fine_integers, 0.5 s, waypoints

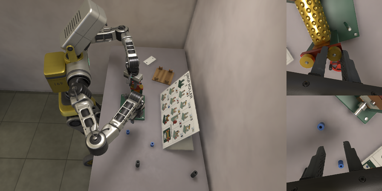R 319 -320 152, 0 0 -100, 79 62 0, 36. L 358 -86 171, 0 0 -100, -71 71 0, 26. Base. Camera 167 -875 1166, 19 56 -80, 97 -24 6
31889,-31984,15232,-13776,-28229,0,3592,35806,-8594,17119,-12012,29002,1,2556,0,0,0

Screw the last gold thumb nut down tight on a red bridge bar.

31868,-31992,15236,-13752,-28242,-6,3592,35729,-8656,17217,-5721,30865,-4,0,-6,-5,1
